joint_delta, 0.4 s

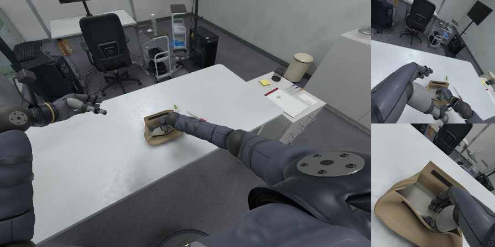R joints 39 22 -52 57 22 -41 40, 663 -205 22, 4 3 -100, 100 -3 4, 16, tips 15 31 124, 21 62 125, 4 62 125, -13 63 121, -28 64 109. L joints 39 13 -19 95 52 -74 60, 615 20 365, -8 -87 -48, -97 -4 24, 96, tips 15 12 123, 21 -106 124, 4 -106 125, -13 -107 122, -28 -104 102. Torso joints 789. Camera 117 -38 747, 56 -32 -76, -49 -87 0

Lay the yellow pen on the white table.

R515486496461533501470499t500500501i500500500m500501501r500499500l500500500 L501499500498500500499500
